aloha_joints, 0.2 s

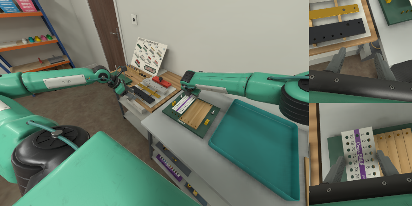R joints 104 -11 -121 66 -99 64 92, 723 132 887, 55 -11 -83, -16 -99 2, 67. L joints 62 101 -68 126 -82 45 -12, 467 435 932, 50 -35 -79, -57 -82 0, 60. Torso joints 554. Base. Head 33 44. Camera 123 52 1348, 60 39 -70, 54 -84 0
[1.084, 1.769, -1.189, 2.207, -1.425, 0.785, -0.213, 0.55, 1.818, -0.184, -2.113, 1.147, -1.729, 1.112, 1.599, 0.61, 0.554, 0.000, 0.000, 0.000, 0.576, 0.775]

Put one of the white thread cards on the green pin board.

[1.085, 1.766, -1.186, 2.210, -1.432, 0.789, -0.204, 0.55, 1.819, -0.179, -2.113, 1.152, -1.730, 1.108, 1.600, 0.53, 0.554, 0.001, 0.007, 0.008, 0.575, 0.776]
